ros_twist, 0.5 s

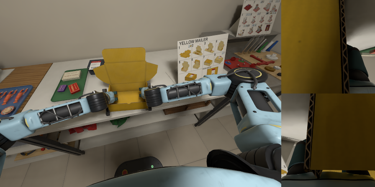R 504 -123 53, 73 -8 -68, 11 99 0, 10, tips 18 -14 128, 19 13 129, -19 8 127, -19 -13 129. L 519 105 38, 70 -5 -71, 4 100 -3, 3, tips 18 13 129, 19 -6 127, -19 -8 128, -19 12 129. Base. Head -10 50. Camera 126 -14 503, 63 -12 -77, -18 -98 0

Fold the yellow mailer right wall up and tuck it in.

right_twist: {linear: {x: 0.000, y: 0.000, z: 0.000}, angular: {x: 0.00, y: 0.00, z: 0.00}}
right_gripper: {position: 0.018}
right_thumb: {thumb_x: 0.000, thumb_y: -0.023, thumb_z: 0.007}
right_index: {index_x: 0.000, index_y: 0.036, index_z: 0.013}
right_middle: {middle_x: 0.000, middle_y: 0.039, middle_z: 0.018}
right_ring: {ring_x: 0.000, ring_y: -0.037, ring_z: 0.013}
left_twist: {linear: {x: 0.000, y: 0.000, z: 0.000}, angular: {x: 0.00, y: 0.00, z: 0.00}}
left_gripper: {position: 0.000}
left_thumb: {thumb_x: 0.000, thumb_y: 0.000, thumb_z: 0.000}
left_index: {index_x: 0.000, index_y: 0.000, index_z: 0.000}
left_middle: {middle_x: 0.000, middle_y: 0.000, middle_z: 0.000}
left_ring: {ring_x: 0.000, ring_y: 0.000, ring_z: 0.000}
cmd_vel: {linear: {x: 0.000, y: 0.000}, angular: {z: 0.000}}
head: {pan: 0.00, tilt: 0.00}
